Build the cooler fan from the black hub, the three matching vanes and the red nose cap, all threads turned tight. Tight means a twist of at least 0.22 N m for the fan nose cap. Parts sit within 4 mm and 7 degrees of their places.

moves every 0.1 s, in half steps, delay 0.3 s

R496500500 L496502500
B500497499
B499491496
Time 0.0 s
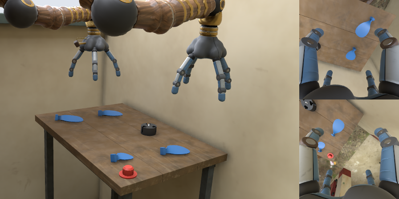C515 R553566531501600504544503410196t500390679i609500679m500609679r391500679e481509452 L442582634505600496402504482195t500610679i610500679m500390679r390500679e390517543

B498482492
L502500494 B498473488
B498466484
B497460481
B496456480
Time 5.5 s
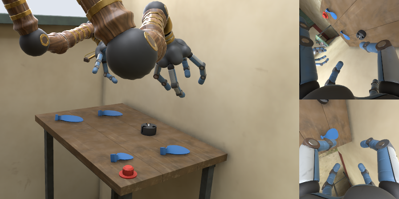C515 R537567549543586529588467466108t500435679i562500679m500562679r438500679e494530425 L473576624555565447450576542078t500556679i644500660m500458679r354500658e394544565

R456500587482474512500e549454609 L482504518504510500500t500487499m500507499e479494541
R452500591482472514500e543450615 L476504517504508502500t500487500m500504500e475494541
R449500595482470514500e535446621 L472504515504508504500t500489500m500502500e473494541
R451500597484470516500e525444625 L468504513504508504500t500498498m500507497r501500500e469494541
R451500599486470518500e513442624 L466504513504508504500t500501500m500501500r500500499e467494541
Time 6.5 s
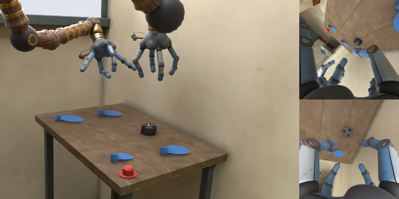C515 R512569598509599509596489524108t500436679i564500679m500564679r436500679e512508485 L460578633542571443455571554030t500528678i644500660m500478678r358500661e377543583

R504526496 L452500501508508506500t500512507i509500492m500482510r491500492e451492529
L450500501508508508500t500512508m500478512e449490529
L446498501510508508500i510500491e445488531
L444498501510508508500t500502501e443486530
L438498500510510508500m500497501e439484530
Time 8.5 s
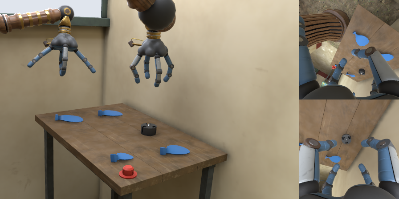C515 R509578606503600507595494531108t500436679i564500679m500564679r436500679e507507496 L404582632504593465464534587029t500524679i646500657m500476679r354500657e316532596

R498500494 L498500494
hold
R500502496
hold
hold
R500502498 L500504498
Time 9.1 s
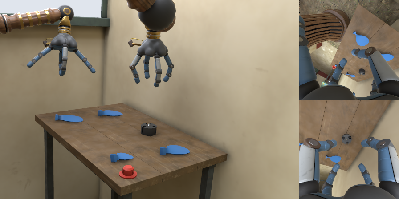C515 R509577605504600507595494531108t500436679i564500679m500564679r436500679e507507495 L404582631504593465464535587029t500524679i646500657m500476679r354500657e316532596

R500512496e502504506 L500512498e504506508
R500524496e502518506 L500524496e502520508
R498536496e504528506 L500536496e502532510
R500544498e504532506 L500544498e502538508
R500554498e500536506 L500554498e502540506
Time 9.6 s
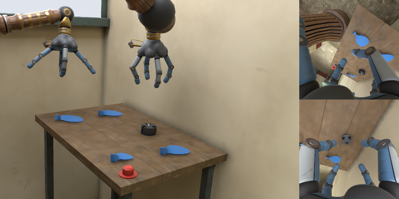C515 R509579605503600507595494531108t500436679i564500679m500564679r436500679e507508496 L404584632504593465464535587029t500524679i646500657m500476679r354500657e317532596

R500548498e500536506 L498550496e502538506
R500542496e504534506 L498542496e502536508
R500538496e504532506 L498538498502500500500e502536510
R500542496e504532506 L500540498e502536510
R500542498e504532506 L500542496e504536508
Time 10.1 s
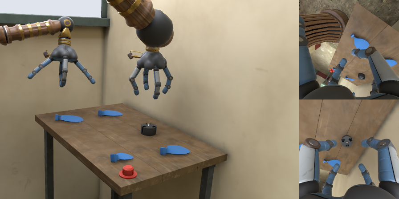C515 R509592606503600507595494531108t500436679i564500679m500564679r436500679e506520496 L404596631504593465464535587029t500524679i646500657m500476679r354500657e317543595

R500540498e504532506 L500540496e504536508
R500538498e504532506 L498540498e504536510
R500540496e504532506 L498540498e502536510
R500540496e504532506 L500540498e504536510
R500542496e504532506 L500540496e504536510
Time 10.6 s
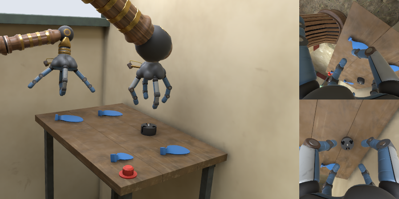C515 R509603606503600507595494531108t500436679i564500679m500564679r436500679e506531496 L404607631504594465464534587029t500524679i646500657m500476679r354500657e316554595

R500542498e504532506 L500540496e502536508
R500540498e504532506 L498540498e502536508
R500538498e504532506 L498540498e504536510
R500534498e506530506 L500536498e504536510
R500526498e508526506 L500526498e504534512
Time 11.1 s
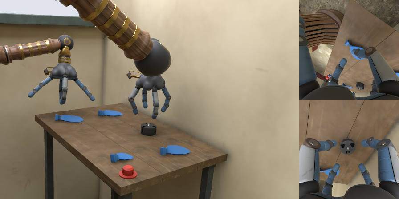C515 R509614605504600507595494531108t500436679i564500679m500564679r436500679e506542496 L404618631504594465464534587029t500524679i646500657m500476679r354500657e316565595

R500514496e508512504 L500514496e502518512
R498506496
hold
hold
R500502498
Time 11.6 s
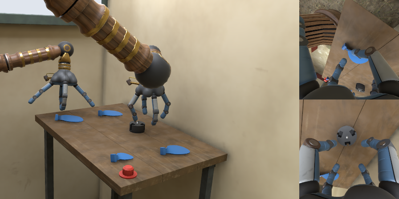C515 R509620605504600507595494531108t500436679i564500679m500564679r436500679e507551496 L404625631504594465464534587029t500524679i646500657m500476679r354500657e316575596

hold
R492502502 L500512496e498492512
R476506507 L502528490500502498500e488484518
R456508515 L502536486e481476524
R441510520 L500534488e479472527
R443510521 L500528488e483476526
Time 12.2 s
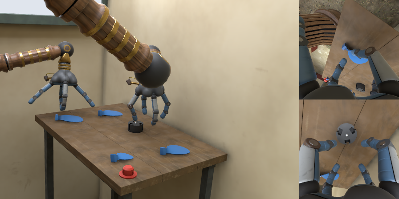C515 R509621605504600507595494531108t500436679i564500679m500564679r436500679e507551496 L404625631504594465464534587029t500524679i646500657m500476679r354500657e316574596

R456510515 L500524488e487482520
R474506509 L500518490e494488514
R490502502 L500508494e498492510
hold
hold
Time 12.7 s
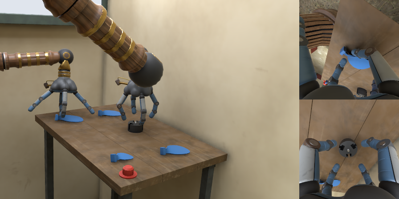C515 R495623611504600507595494531108t500436679i564500679m500564679r436500679e502552502 L405634628505594465465534587029t500524679i646500657m500476679r354500657e311569601

Lt500502500
hold
Lt500502501
R502502498
hold
Lt500503501
hold
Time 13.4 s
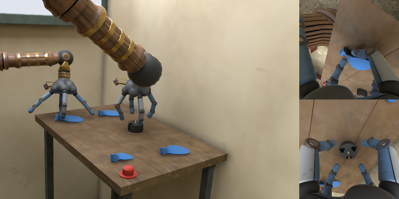C515 R494623612504600507595494531108t500436679i564500679m500564679r436500679e501552502 L405635628505594465465534587028t500523678i646500657m500476679r354500657e310569601

hold
R498516498t500505500i495500500m500495500r505500500
R498530498 Lt500503502
R498532496t500505500i495500500m500495500r505500500
R500526496t500505500i495500500m500495500r505500500
R500526498t500505500i495500500m500495500r505500500
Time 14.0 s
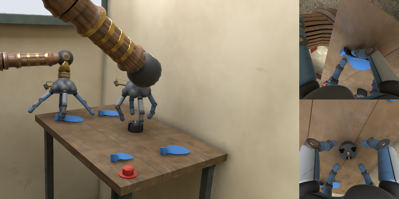C515 R494626612503600507595495531104t500439679i562500679m500562679r438500679e501552502 L405635628505594465465534587028t500524678i646500657m500476679r354500657e310569601

R500524498t500505500i494500500m500495500r506500500
R500520498t500505500i494500500m500495500r506500500 Lt500504502
R500518498t500505500i494500500m500495500r506500500
R500512498t500505500i494500500m500495500r506500500
R498504498500498500500t500505500i494500500m500495500r506500500
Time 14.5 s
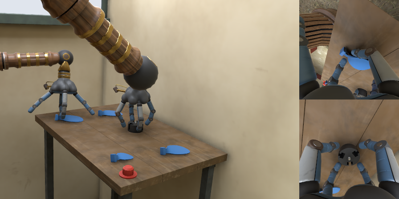C515 R494632612503600507595495531089t500446679i554500679m500554679r446500679e498555503 L405635628505594465465534587028t500523679i646500657m500476679r354500657e310569601

Rt500505500i494500500m500495500r506500500
Rt500505500i494500500m500495500r506500500
R500500498502498500500t500505500i494500500m500495500r501500500
Rt500505500i499500500m500494500 Lt500505502
Rt500504498i492500497m500493497r509500497
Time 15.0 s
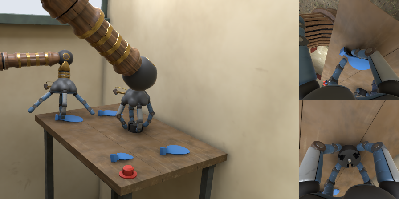C515 R494634612503600507595495532073t500454679i545500679m500547679r455500679e498555503 L405635628505594465465534587028t500524679i646500657m500476679r354500657e310569601

R500498496t500514494i477500490m500478491r525500490
R500482496500510500500t500524489i464500482m500465483r537500482
R498464496498524500500t500527488i461500480m500462481r540500480e510484506
R496466492498546502500t500526488e504490508
R492476490498566504500e494502506
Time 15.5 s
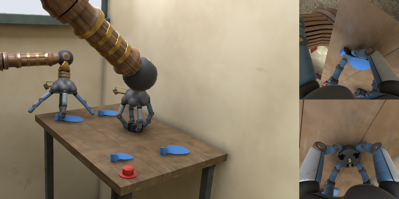C515 R494634611503600507595494532066t500458678i542500678m500544678r457500679e498556502 L405635628505594465465534587028t500524679i646500657m500476679r354500657e310569601

R490490488498578506500e484510508
R490498488498582504500e480512507 Lt500505502
R492506488498580502500e478514507
R492514490498574502500e478512507
R494526492498554500500e482508510
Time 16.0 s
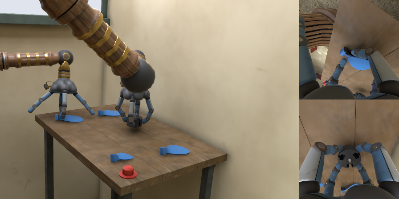C515 R492627609503600504597498477065t500459678i542500678m500543678r457500678e496557502 L405635628505594465465534587029t500524679i646500657m500476679r354500657e310569601

R496534494498532500500 Lt500505502
R500528496500516500500
R500516498
R498508498
hold
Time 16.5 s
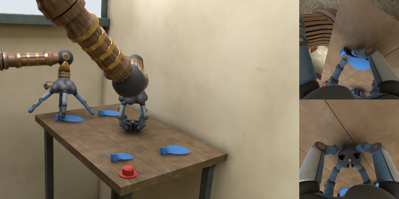C515 R491633608503600500574498432065t500459678i542500678m500543678r457500678e490562503 L405635628505594465465534587029t500524679i646500657m500476679r354500657e310569601

Lt500505502
hold
Rt500519492i470500487m500471488r531500487 Lt500500501m500503500
Rt500507498i489500497m500490497r511500497 Lt500496500m500505500e498490514
R500504498500498500500t500499500i501500500m500501500r499500500 Lt500495500m500505500e495484522
Rt500499500 L500504498500498500500t500495500m500505500e493480524
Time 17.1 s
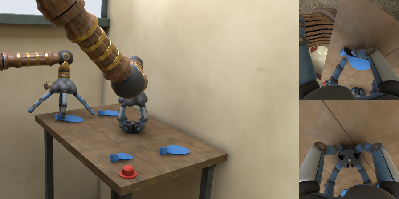C515 R491634608503600500573498432065t500459678i542500678m500543678r457500678e489562503 L405635628505594465465534587029t500524679i646500657m500476679r354500657e310569601

R500502496500498502500t500499499i502500500m500501500r499500499 Lt500495500m500506500e493478524
Rt500498500i502500500m500501500r499500500 Lt500496500m500506500e493478524
R500498498t500494500i506500500m500505500r495500500 L498500496500498502500t500495500m500506499e495478524
R500476498t500487500i512500500m500512500r488501500 Lt500495500m500501499e495478524
R500452496500496500500t500486500i514500500m500513500r487500500 Lt500493496i497500503m500512493r503500502e495478522
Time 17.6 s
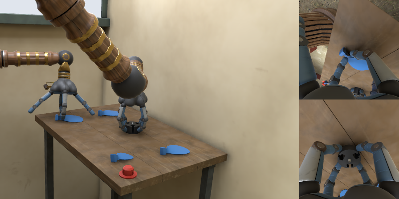C515 R491635608503600500574498433070t500456678i544500679m500546678r454499679e489562503 L405635628505594465464534587014t500517679i646500657m500483679r354500657e309565604

R506434488502484496500t500491500i510500500 Lt500490492i494500505m500519488r508500506
R515430478504468494500 L500500498500498500500t500491493i492500506m500519489r508500506
R525446465506450490500e545490459 Lt500490494i492500506m500518490r508500506
R531466457508436486500e552492443 L500498498t500489494i492500506m500517490r508500506
R531480453506428482500e550492437 L500480498i492500505m501518489r508500505
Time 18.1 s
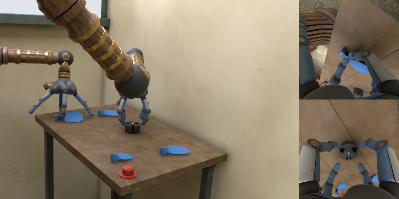C515 R492623606505600502579497439098t500441678i559500679m500559679r441500679e492561501 L405635628504594465463534586004t500512677i642500661m500488677r359500661e307561608

R531486453505428480500e548488439 L500458498500498500500t500488493i492500505r508500505e489462532
R531488453503430478500e548482439 L506442496502494502500i492500505m501519487r508500505e485446546
R531486453501432478500e550476439 L516438492506484504500t500488492i493500504m501521486r507500504e497462536
R529486453499434476500e552470441 L544456485512460508500t500487492i493500504m501523485r507500504
R531486455499434474500e552464443 L571478480516438510500t500483489i493500504m501528480r506500504
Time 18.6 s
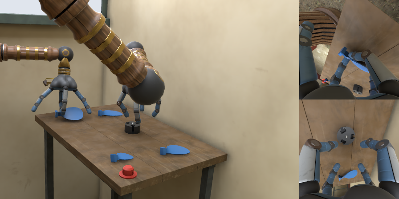C515 R500615596516598515599485497100t500441678i559500679m500560678r440500679e503561484 L405629628505594465461534586002t500511677i630500669m500489678r371500669e306559610

R531488455497436474500e551456445 L583492476518426510500t500481487i494500503m501531476r505500503
R531488455495438472500e551448447 L587498474520422509500t500479486i494500503m501534474r506500503
R529486455493438470500e553440449 L587502474520418505500i495500503
R529486455493436468500e553432449 L589502474518416498500t500480486
R529486455491436466500e553424449 L589502474518416494500
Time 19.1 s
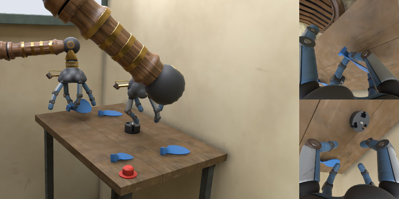C515 R509611584526593527575463555100t500441678i559500679m500560678r440500679e516554466 L421620624510598482422519559001t500510676i620500675m500489677r380500675e312561612

R531486453489438464500e551418453 L589502472518418490500
R531486453487440462500e547412457 L589502472516418486500
R531486455487442460500e543408463 L589502474514416482500
R529486455485444460500e541402467 L589502474515418476500
R529486455485444458500e535402473 L589504474513420472500
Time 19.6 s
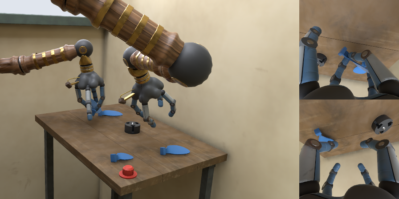C515 R517606572537585539515453587100t500441678i559500679m500560678r440500679e529537451 L446620619517598508402518489001t500510676i616500677m500489677r384500676e332578600

R525488461485452462500 L577504478511430472500
R521490467487462468500 L563508480511442474500
R519492472489468470500 L554510483509450476500e556518431
R515494476489472474500 L542520487507462480500e542512443
R511494480491478480500 L528532491504474484500e521506465
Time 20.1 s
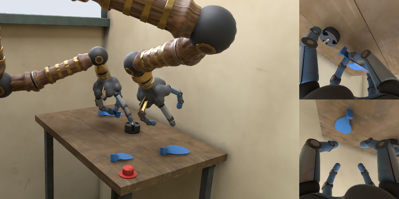C515 R525602561545575549455472585100t500441678i559500679m500560678r440500679e538515442 L469620613523592532439539431001t500510676i616500677m500489677r384500676e354591576

R504496490494488488500 L512524496504486490500
R500500498 L500512498
R498502500 Lt500482488m501532476r501500501
R498502500500500500500 Lt500488492i497500501m501525483r503500502
Lt500493496i496500501m501517489r505500502
